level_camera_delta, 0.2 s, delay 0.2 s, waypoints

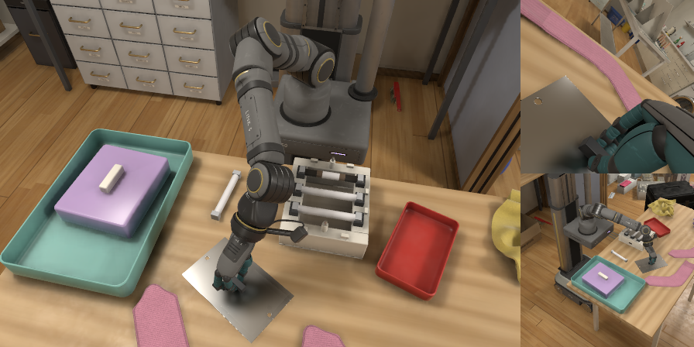R -52 673 319, 0 100 1, -69 0 -72, 7, tips 13 28 105, 17 48 106, 3 49 105. Base. Camera 689, -1 75 66, 100 1 0

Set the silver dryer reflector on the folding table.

R500501500500500500511t500493500i500508500m500506500 B500500500
